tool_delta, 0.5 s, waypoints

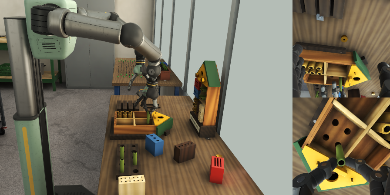R 34 531 1287, -7 100 6, -70 -9 71, 10, tips 0 -15 145, 23 87 141, 0 13 146, -23 79 145. L -17 478 1531, 4 95 -30, 99 0 15, 126, tips 0 75 145, 23 -74 147, 0 -74 147, -23 -74 147. Base. Camera 659, 1 33 94, 100 -4 0

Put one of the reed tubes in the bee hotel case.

R501498507500499500490t500510496i500492504m500485494r500499500 L500500500500500500500t500500500i500501500m500500500r500500500 B500500500
